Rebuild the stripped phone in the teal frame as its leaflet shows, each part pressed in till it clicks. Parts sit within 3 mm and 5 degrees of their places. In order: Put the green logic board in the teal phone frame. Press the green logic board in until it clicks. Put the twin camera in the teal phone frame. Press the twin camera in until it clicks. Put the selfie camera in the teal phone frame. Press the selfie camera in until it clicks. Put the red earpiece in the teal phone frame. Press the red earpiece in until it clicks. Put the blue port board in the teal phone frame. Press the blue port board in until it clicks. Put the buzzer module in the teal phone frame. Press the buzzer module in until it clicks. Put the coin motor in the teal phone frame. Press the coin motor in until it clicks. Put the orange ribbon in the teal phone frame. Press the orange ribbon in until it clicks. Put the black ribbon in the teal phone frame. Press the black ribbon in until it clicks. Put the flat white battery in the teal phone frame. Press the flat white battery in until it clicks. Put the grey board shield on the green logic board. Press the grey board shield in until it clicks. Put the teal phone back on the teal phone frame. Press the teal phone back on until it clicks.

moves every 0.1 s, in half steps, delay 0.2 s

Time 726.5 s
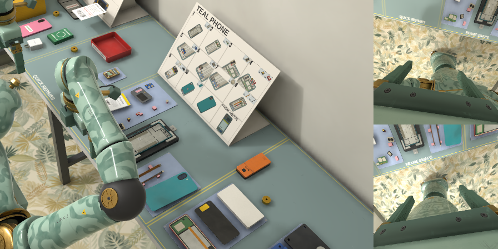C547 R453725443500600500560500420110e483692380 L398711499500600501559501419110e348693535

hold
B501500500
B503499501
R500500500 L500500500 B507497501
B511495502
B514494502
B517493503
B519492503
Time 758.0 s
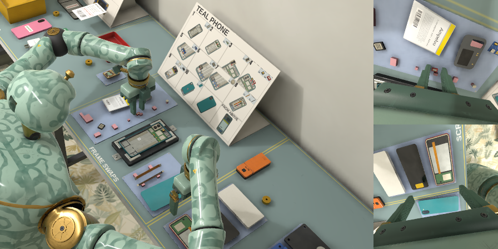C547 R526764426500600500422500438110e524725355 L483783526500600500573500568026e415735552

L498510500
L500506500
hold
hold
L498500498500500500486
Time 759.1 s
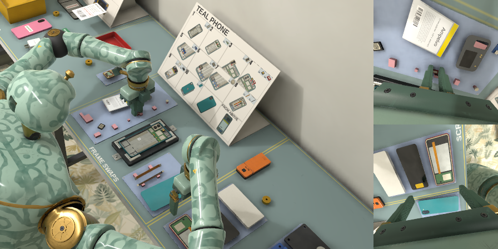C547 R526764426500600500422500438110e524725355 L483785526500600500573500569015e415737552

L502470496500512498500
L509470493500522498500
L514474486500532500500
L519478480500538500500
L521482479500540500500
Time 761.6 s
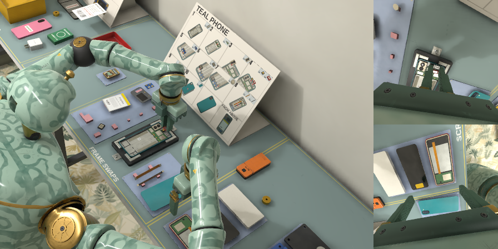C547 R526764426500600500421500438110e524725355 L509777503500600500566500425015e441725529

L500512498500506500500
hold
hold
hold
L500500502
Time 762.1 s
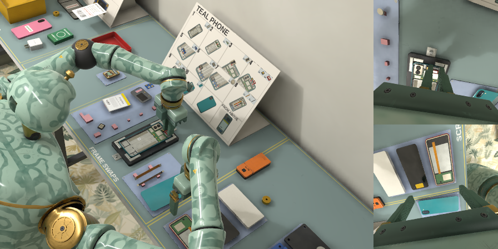C547 R526764426500600500422500438110e524725355 L509779502500600500560500420015e441726528

L500504502500498500500
L500506502
L500504500500500500504
L498502500500500500500
L498500500
hold
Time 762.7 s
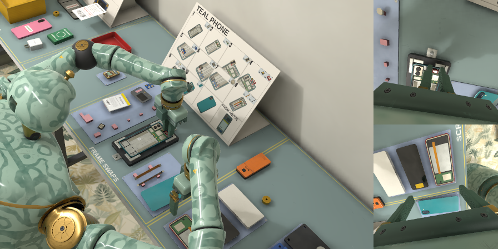C547 R526764426500600500421500438110e524725355 L510780503500600500561500421019e442727528

hold
hold
L498494498
L498492498500500500482
hold
hold
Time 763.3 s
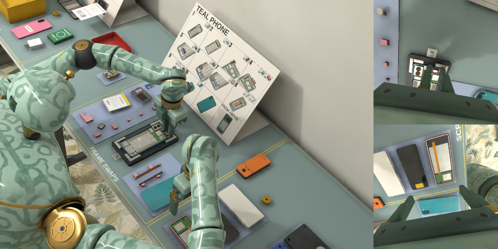C547 R526764426500600500421500438110e524725355 L509780503500600500561500421019e441726528

L500498500
L498498500
L491502495
L485506490502500500500
L487510492
L495512495
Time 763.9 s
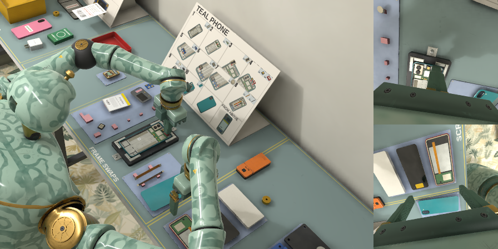C547 R526764426500600500422500438110e524725355 L508780502500600500561500421000e441726529

L498516500
L500524500500500500500
L500524500
hold
L498514500
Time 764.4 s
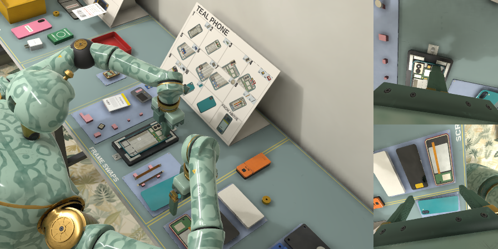C547 R525763426500600500422500438110e524725355 L507781501501600501561500421000e441727530

L498504500
L498500500
hold
hold
hold
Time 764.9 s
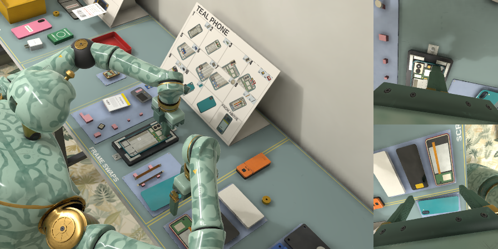C547 R526764426500600500421500438110e524725355 L507781501500600501561501421000e441727530

L500490498
L498480500500498500520
L497476508500490500500
L493482519500478500500e491500511
L489486537500468500500
L485488551500464500500
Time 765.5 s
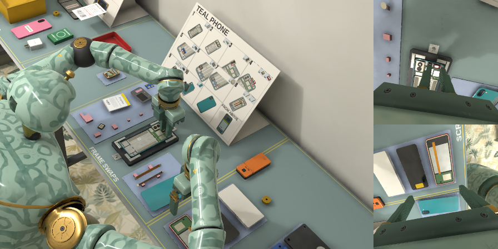C547 R525764426500600500421500438110e524725355 L507778502500600501565501424020e440725530

L483488556500460500500
L483492556500460500500
L482494558500460500500
L482496558500460500500
L482496558500460500500
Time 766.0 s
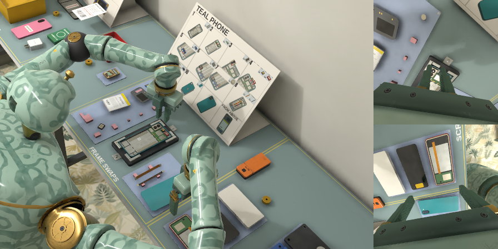C547 R526764426500600500422500438110e524725355 L504776514500600500585500447020e435725536

L483498556500460500500
L483498556500460502500
L483500556500460502500
L483500556500460500500
L482500558500460500500
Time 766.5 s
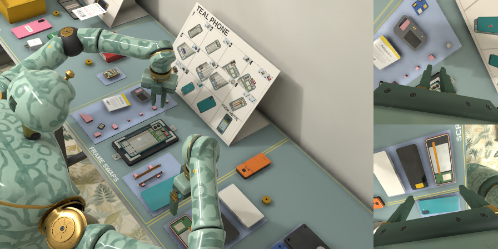C547 R526764426500600500421500438110e524725355 L499775531500600500599500484020e427725543

L482502558500460500500
L482504558500460500500
L483506556500460500500
L483508556500460500500
L483512556500460500500
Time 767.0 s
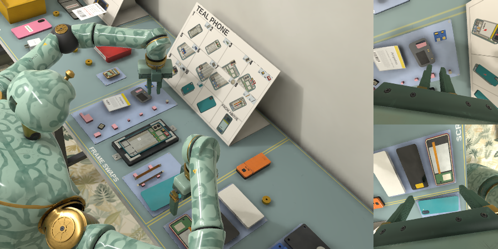C547 R526764426500600500421500438110e524725355 L495776546500600500598500521020e422727547

L485514555500462500500
L488518543502466502500
L490520529502472502500
L494518513500484500500
L498512504
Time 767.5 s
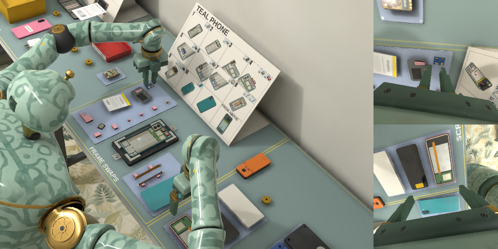C547 R526764426500600500421500438110e524725355 L491780559499600500585501552020e420730549

hold
L500502498
hold
hold
L496500498502500500500
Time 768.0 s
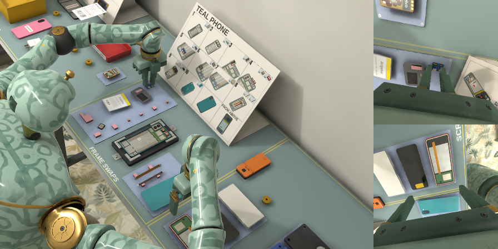C547 R526764426500600500421500438110e524725355 L491782560500600499583501556020e419731549

L494504497502502500500
L496508498
L498512498
hold
L500502500
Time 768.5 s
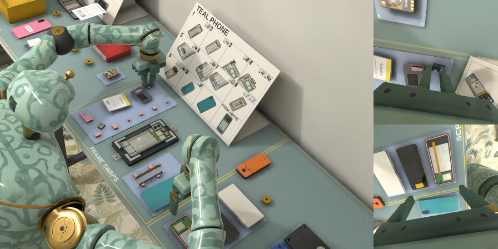C547 R525764426500600500422500438110e524725355 L490784560499600500583500555020e419732550

L500500500500500500488
Le498510502
hold
L498500500
L498498500
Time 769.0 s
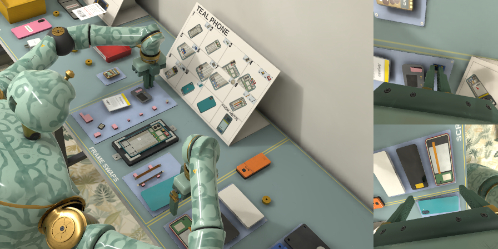C547 R526764426500600500422500438110e524725355 L490784560500600500583500555008e419733550

L498488500
L498478498500502498500
L498470488500510498500
L495470473500522500500
L492472453500532500500
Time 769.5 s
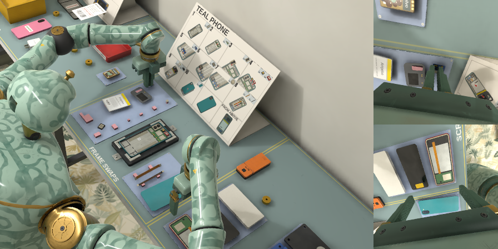C547 R526764426500600500421500438110e524725355 L490781559500600500585500553008e418731550

L488476436500538500500
L485480427500540500500
L485484426500540500500
L488488424500540500500
L488492424500540500500
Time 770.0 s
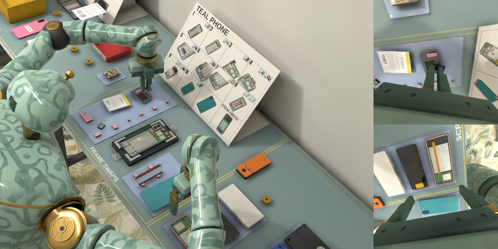C547 R526764426500600500421500438110e524725355 L488776543500600501597500523008e415727551

L487496426500540502500
L487496426500540502500e509502495
L487496426498540500500
L485498426498540500500
L485500426500540500500
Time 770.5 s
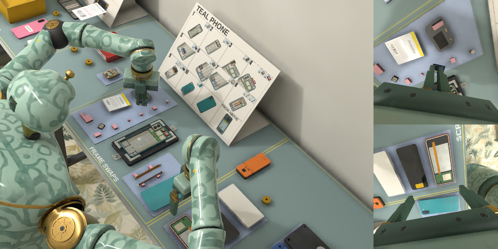C547 R526764426500600500422500438110e524725355 L485774524500600501599500486008e417726549

L487500426500540500500
L487502426500540502500
L487502426498540502500
L488504424498540500500
L487504426500540500500
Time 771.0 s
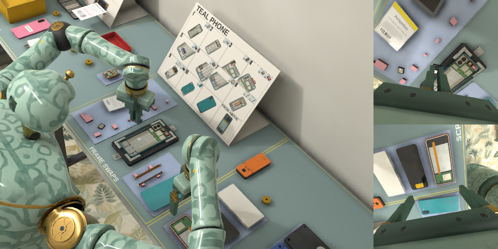C547 R526764426500600500421500438110e524725355 L482775505500600501588501452008e422725546

L485506426500540500500
L487506428498538500500
L489508444498534500500
L493510463500528500500
L496512481500516500500
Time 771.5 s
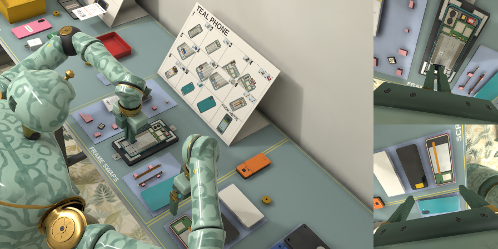C547 R526764426500600500421500438110e524725355 L479777488500600500568500427008e429724541

L499512494
hold
L500502502
hold
hold
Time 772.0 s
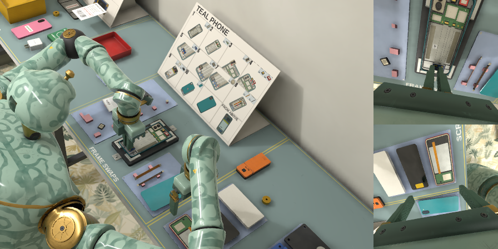C547 R526764426500600500422500438110e524725355 L478779484500600500561500420008e431726539

L498502498500502500500
L498504498
L498508498500502500500
L498510498500502500504
L498508498
hold
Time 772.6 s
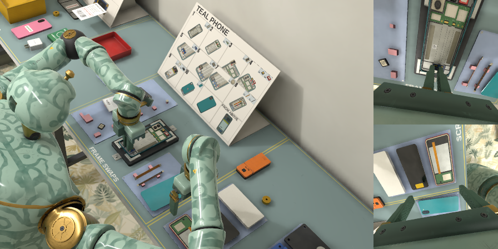C547 R526764426500600500421500438110e524725355 L478781484500600500559500420013e432726539

hold
hold
hold
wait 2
L498492500
L498486500500500500488
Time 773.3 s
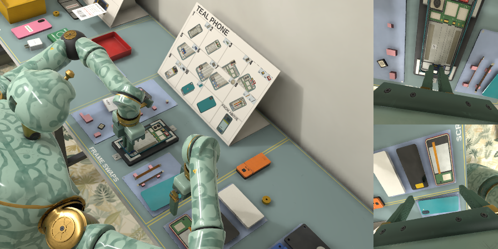C547 R526764426500600500421500438110e524725355 L478781484500600500559500419012e432727539

L500488500
hold
hold
hold
L502502496
L505506495
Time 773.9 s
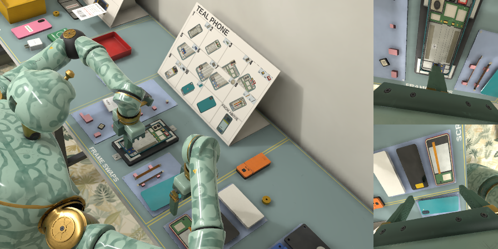C547 R526764426500600500421500438110e524725355 L478780484500600500559500419000e431726539

L505510495
L502512498498500500500
L500516500
L498524500
L498526500
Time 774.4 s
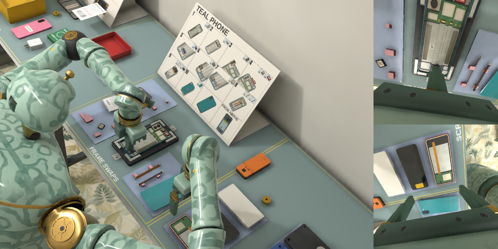C547 R525764426500600500422500438110e524725355 L479781483500600500559500419000e432727539

L498524500
L498514500
L498504500
L498500500
hold
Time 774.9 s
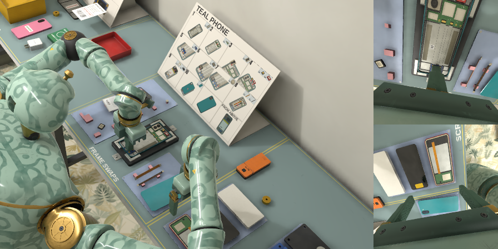C547 R525764426500600500421500438110e524725355 L479781483500600499559500419000e432727539

hold
hold
L498490498
L498480500500498500532e500496498
L498478502500490500500
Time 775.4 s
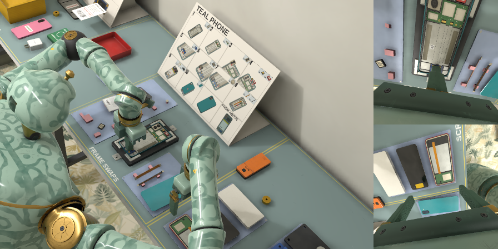C547 R526764426500600500421500438110e524725355 L479781483500600499559500419000e432726539

L493484505500478500500
L489488511500470500500
L484488516500464500500
L482490518500462500500
L482494516502460500500
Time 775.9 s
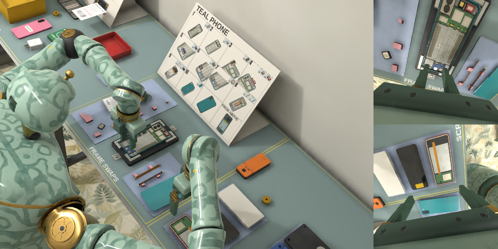C547 R526764426500600500422500438110e524725355 L477777486500600499574500433032e430726541

L482494516502460500500
L482494516500462502500
L482496518500462500500
L482498518500462500500
L482498518500462500500
